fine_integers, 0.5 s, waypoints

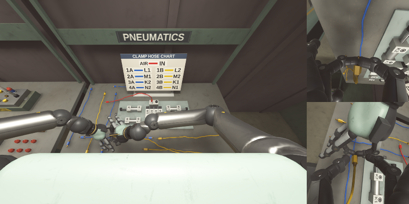R 287 237 203, 13 72 -68, 91 18 36, 30, tips 0 -25 145, 23 103 129, 0 23 147, -23 103 129. L 295 268 129, -1 -41 -91, 100 -1 -1, 0, tips 0 9 128, 23 -79 144, 0 -6 130, -23 -85 142. Base. Head 0 57. Camera 124 3 818, 54 0 -84, 0 -100 0
28711,23722,20278,-14987,-21283,-10268,3016,0,-2519,14494,2303,10316,12863,0,2268,14673,-2303,10267,12908,29542,26765,12896,19952,19889,-4400,0,0,926,12792,2303,-7861,14435,0,-625,12999,-2303,-8534,14235,0,0,0,-3,9988

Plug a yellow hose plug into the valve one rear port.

29532,24066,14890,-13123,-22954,-12435,3018,0,-2468,14526,2303,10334,12898,0,2259,14650,-2303,10306,12933,29546,26791,12780,19945,19890,-4404,35,0,-755,11562,2303,-7827,14449,0,2085,10660,-2303,-8897,13970,15,13,1,-1,9988
